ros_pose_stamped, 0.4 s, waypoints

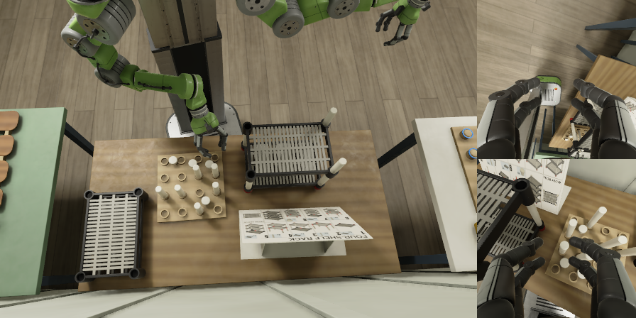R 351 -1 217, 60 13 -79, 21 -98 0, 40, tips 18 -28 147, 18 28 147, -18 28 146, -18 -28 147. L 123 737 340, 0 -18 -98, 100 3 0, 51, tips 18 34 147, 18 -34 147, -18 -34 147, -18 33 147. Base. Camera 764 -48 1266, -32 11 -94, 27 96 2
right_pose: {position: {x: 0.3513, y: -0.0013, z: 0.2171}, orientation: {x: -0.940, y: -0.099, z: -0.323, w: 0.034}}
right_gripper: {position: 0.0399}
right_thumb: {thumb_x: 0.0183, thumb_y: -0.0280, thumb_z: 0.1468}
right_index: {index_x: 0.0184, index_y: 0.0279, index_z: 0.1466}
right_middle: {middle_x: -0.0184, middle_y: 0.0281, middle_z: 0.1463}
right_ring: {ring_x: -0.0184, ring_y: -0.0278, ring_z: 0.1466}
left_pose: {position: {x: 0.1234, y: 0.7373, z: 0.3400}, orientation: {x: 0.693, y: 0.715, z: -0.063, w: 0.064}}
left_gripper: {position: 0.0512}
left_thumb: {thumb_x: 0.0184, thumb_y: 0.0337, thumb_z: 0.1469}
left_index: {index_x: 0.0184, index_y: -0.0336, index_z: 0.1469}
left_middle: {middle_x: -0.0184, middle_y: -0.0337, middle_z: 0.1469}
left_ring: {ring_x: -0.0184, ring_y: 0.0334, ring_z: 0.1468}
base: {forward: 0.0000, left: 0.0000, turn_left: 0.000}

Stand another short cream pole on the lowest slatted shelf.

right_pose: {position: {x: 0.3561, y: -0.0888, z: 0.1531}, orientation: {x: -0.944, y: -0.068, z: -0.323, w: 0.020}}
right_gripper: {position: 0.0402}
right_thumb: {thumb_x: 0.0183, thumb_y: -0.0277, thumb_z: 0.1463}
right_index: {index_x: 0.0184, index_y: 0.0273, index_z: 0.1462}
right_middle: {middle_x: -0.0184, middle_y: 0.0279, middle_z: 0.1459}
right_ring: {ring_x: -0.0184, ring_y: -0.0272, ring_z: 0.1462}
left_pose: {position: {x: 0.1231, y: 0.7375, z: 0.3402}, orientation: {x: 0.693, y: 0.715, z: -0.063, w: 0.063}}
left_gripper: {position: 0.0514}
left_thumb: {thumb_x: 0.0184, thumb_y: 0.0339, thumb_z: 0.1469}
left_index: {index_x: 0.0184, index_y: -0.0336, index_z: 0.1472}
left_middle: {middle_x: -0.0184, middle_y: -0.0336, middle_z: 0.1470}
left_ring: {ring_x: -0.0184, ring_y: 0.0336, ring_z: 0.1469}
base: {forward: 0.0000, left: 0.0001, turn_left: 0.000}
